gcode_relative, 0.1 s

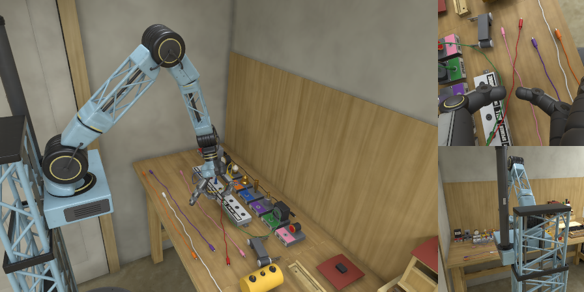R 625 -71 146, 4 -46 -89, -95 27 -18, 15, tips 0 -20 158, 30 125 157, 0 18 160, -30 124 157. Base. Camera 112 -981 973, 42 77 -47, 89 -46 5

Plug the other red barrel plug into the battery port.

G91 G1 X-5.2 Y-17.0 Z-3.2 A-2.7 B2.5 C2.0 S14.6
